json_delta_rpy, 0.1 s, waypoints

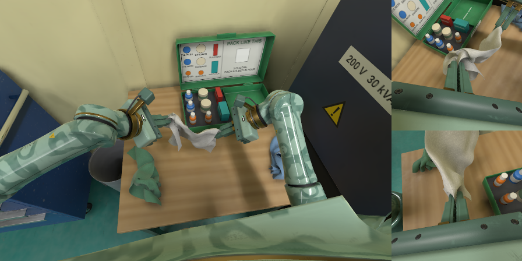R 405 -148 170, 17 71 -68, 98 -13 11, 2. L 435 12 245, 47 -58 -67, -88 -32 -35, 2. Base. Head -11 56. Camera 111 -14 660, 55 -11 -83, -20 -98 0

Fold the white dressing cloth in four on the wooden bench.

{"right": {"position": {"x": -3.9, "y": -8.1, "z": 13.7}, "rotation": {"roll": -2.4, "pitch": -2.9, "yaw": 1.2}, "grip": 0.04}, "left": {"position": {"x": -8.0, "y": 3.4, "z": -12.1}, "rotation": {"roll": 1.3, "pitch": 2.1, "yaw": -7.5}, "grip": 0.00}, "base": {"forward": -0.1, "left": 0.2, "turn_left": 0.0}, "head": {"pan": 1.0, "tilt": -0.1}}
